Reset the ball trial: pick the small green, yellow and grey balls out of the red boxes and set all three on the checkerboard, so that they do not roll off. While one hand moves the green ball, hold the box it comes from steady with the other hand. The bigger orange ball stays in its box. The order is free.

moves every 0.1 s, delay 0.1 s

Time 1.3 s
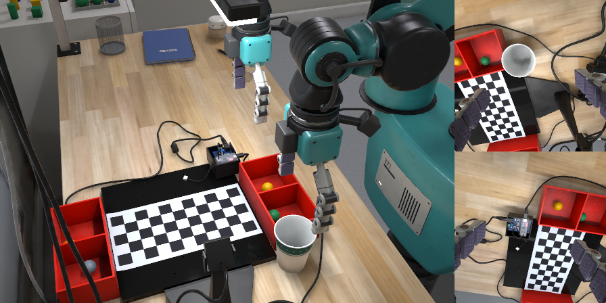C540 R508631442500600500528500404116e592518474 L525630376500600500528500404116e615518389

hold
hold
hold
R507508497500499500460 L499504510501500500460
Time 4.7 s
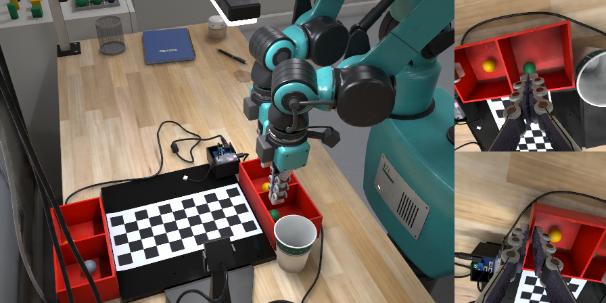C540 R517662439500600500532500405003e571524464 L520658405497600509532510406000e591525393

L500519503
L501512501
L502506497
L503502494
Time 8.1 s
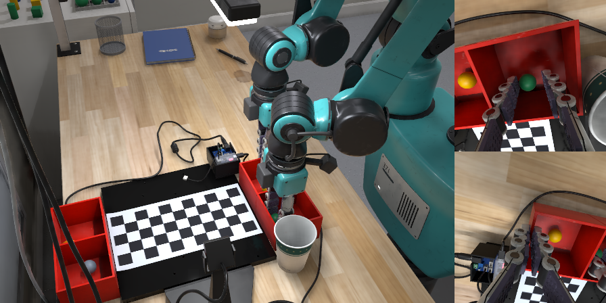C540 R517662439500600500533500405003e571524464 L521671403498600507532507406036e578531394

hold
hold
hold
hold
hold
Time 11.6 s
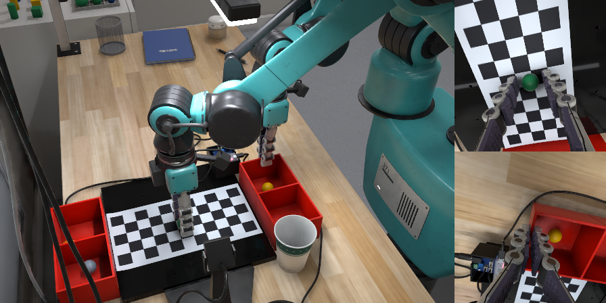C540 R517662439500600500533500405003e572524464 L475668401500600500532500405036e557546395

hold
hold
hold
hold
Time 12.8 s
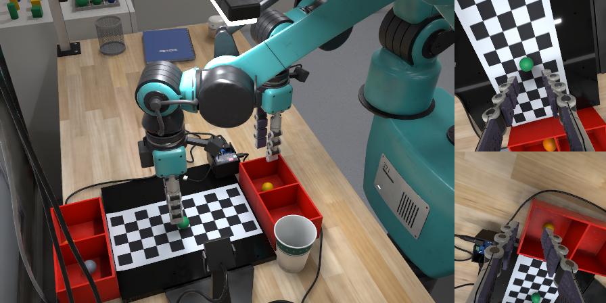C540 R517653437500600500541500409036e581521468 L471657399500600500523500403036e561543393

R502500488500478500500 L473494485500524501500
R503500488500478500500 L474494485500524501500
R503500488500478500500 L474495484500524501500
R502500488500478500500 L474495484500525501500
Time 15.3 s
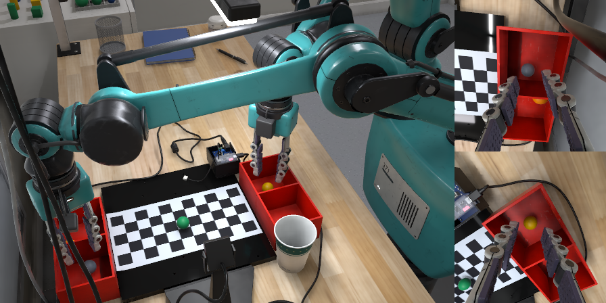C540 R518661427500600500590500456036e571524460 L433660376500600500420500440036e538577384

R501520500 L501524500
R501514500 L501517500
hold
L501503500
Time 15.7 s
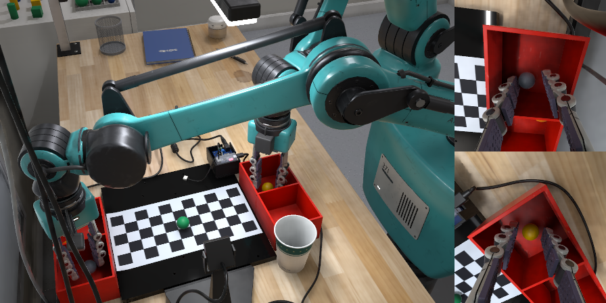C540 R518670427500600500590500456036e563528455 L432670376500600500420500440036e536581384

hold
R501499500500500500464 L501499500500500500464
hold
L501498500
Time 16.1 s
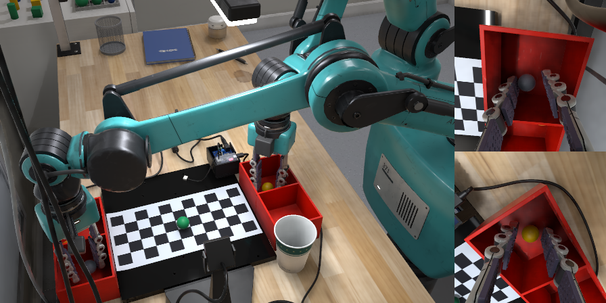C540 R518671427500600500590500456036e562529454 L433671376500600500420500440036e536582384

hold
hold
hold
R501497500 L501497500
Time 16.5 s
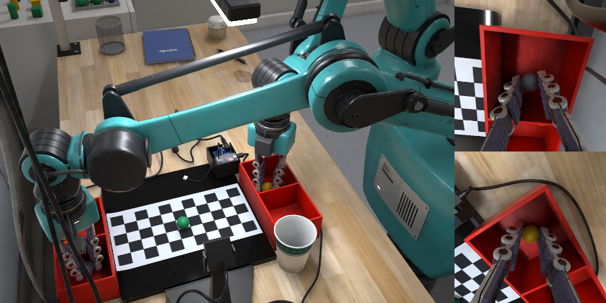C540 R518671427500600500590500456022e562529454 L433671376500600500420500440022e536582384

R501490500 L501490500
R501480500 L501480500
R501465500 L501465500
R501455500 L502454501
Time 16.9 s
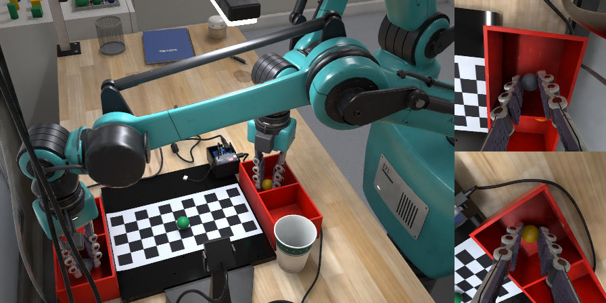C540 R518667426500600500590500456022e564528456 L432667376500600500420500440022e536581384

R501456500 L502455501
R501464500 L502463501
R501478500 L501478500
hold
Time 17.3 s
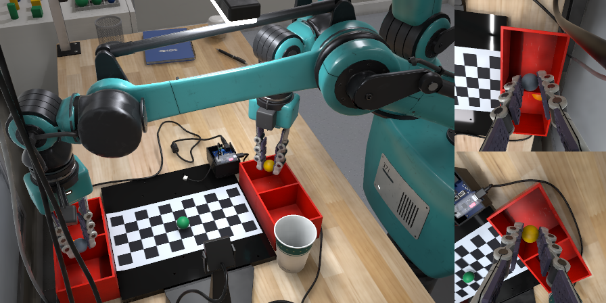C540 R518655427500600500590500456022e577522464 L433655377500600500420500440022e538576384

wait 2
L501498500
hold
R496498498499500501500 L505498503
R487499494498500501500 L514498508
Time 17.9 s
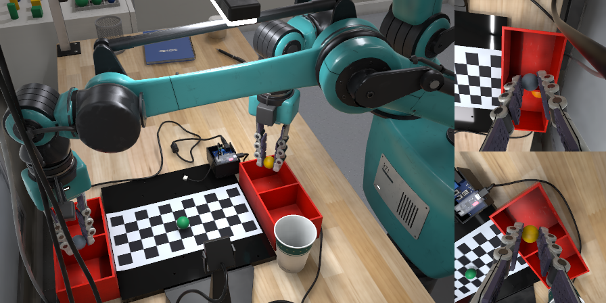C540 R518652426500600500590500456022e580522466 L433652376500600500420500440022e539575384

R472499488495500502500 L527499517
R457500481493500503500 L542499526
R448506477491500505500 L550505531500499500500
R447516476491500505500 L552515532
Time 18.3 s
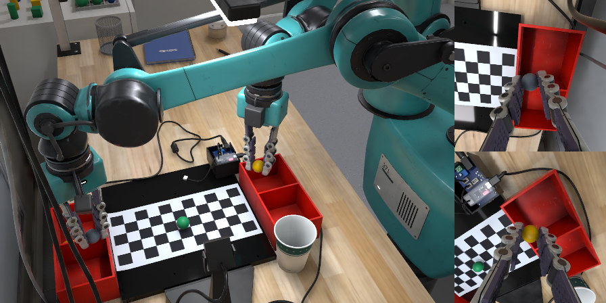C540 R510653423498600496590500456022e575523464 L440653381500600500420499440022e544564386

R456528480492500504500 L544527527
R469537486495500503500 L531537519
R483536493497500502500 L518536511
R493527497 L508528505
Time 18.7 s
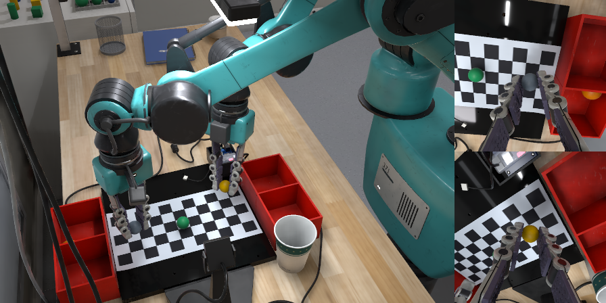C540 R494661416494599487590499456022e560529457 L455661390499600500421499439022e551553390

R499515499499500501514 L504516502500500500514
R502505500500500500500
R502501500 L501501500
R501499500
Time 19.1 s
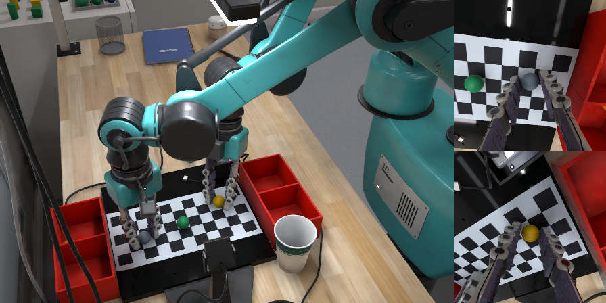C540 R492668415493599485590500456028e554533454 L457668392500600500421499439028e549556391

hold
hold
hold
R502489501 L501488500
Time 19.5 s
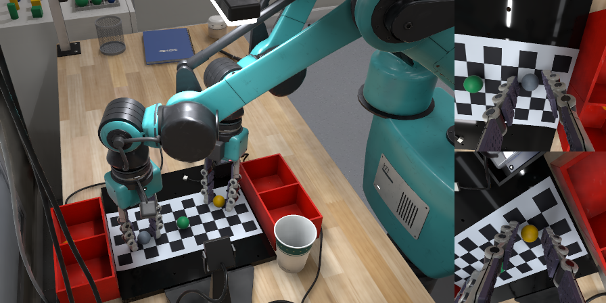C540 R492669415494599485590499456036e554533454 L457669392499600500421499439036e549556391

R502478504 L501477499
R504463510 L505461494
R505452518500500501540 L509451487500500500540
R506449528500500501540 L516448476500500500540
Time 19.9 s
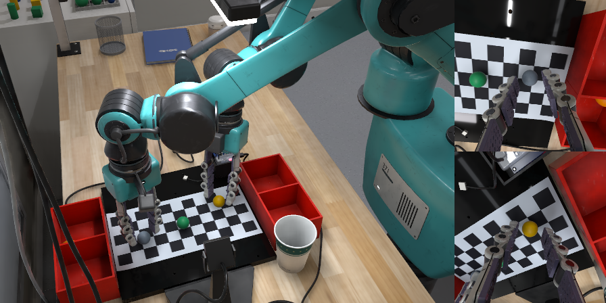C540 R492665416494599485590499456036e558530457 L457665391500600500421499439036e551553391

R506452535500500500540 L520452468500500500540
R504461534500500500540 L520463468500500500540
R503471528500500500540 L516473474500500500538
R502482517500500501532 L510484484
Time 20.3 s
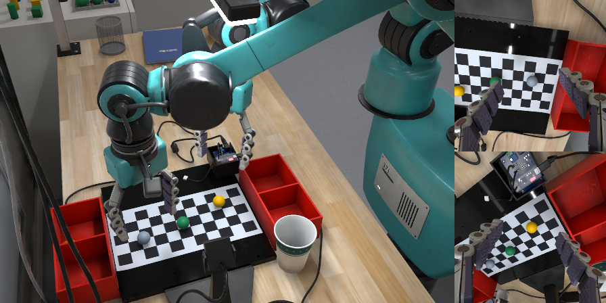C540 R494647427494599485590499456084e573523466 L462647382499600500421499439091e560544387

L505491492
hold
hold
hold
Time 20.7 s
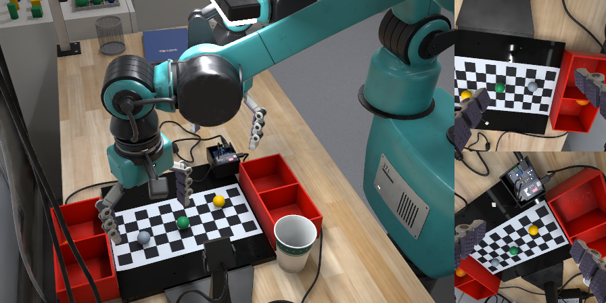C540 R495643431493599485590500456116e578522469 L465643378500600500421500439116e563541386

hold
hold
hold
hold
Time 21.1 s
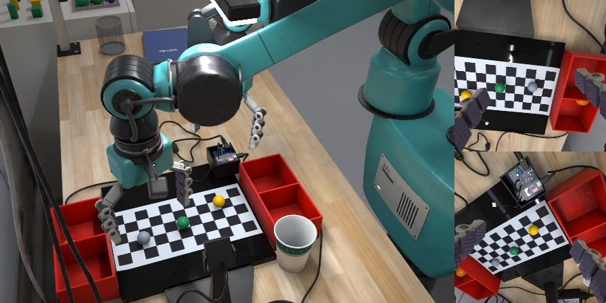C540 R495643431493599485590500456116e578522469 L465643378500600500421500439116e563541386

hold
hold
hold
hold
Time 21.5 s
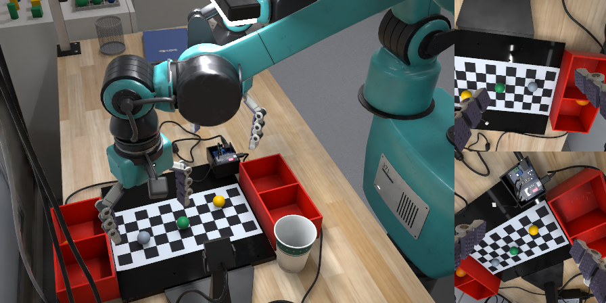C540 R495643431493599485590500456116e578522469 L465643378500600500421500439116e563541386

done
